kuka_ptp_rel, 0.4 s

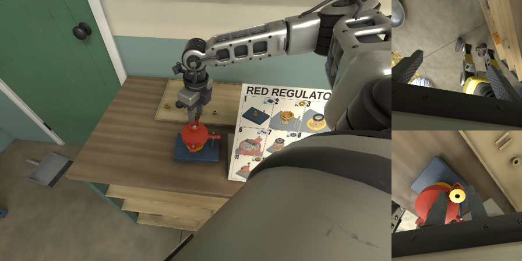R joints 84 66 -102 106 -97 74 -152, 410 -316 919, 0 0 -100, 24 -97 0, 34. L joints -3 124 36 118 -45 98 -137, 292 278 1247, 0 0 -100, 0 -100 0, 110. Torso joints 475. Base. Head -41 51. Camera 98 -50 1343, 48 -41 -77, -65 -76 0

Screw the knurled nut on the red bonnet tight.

R: PTP_REL {A1 0.01, A2 0.05, A3 0.03, A4 0.14, A5 -0.08, A6 0.02, A7 0.37}
R: GRIP(0.0)
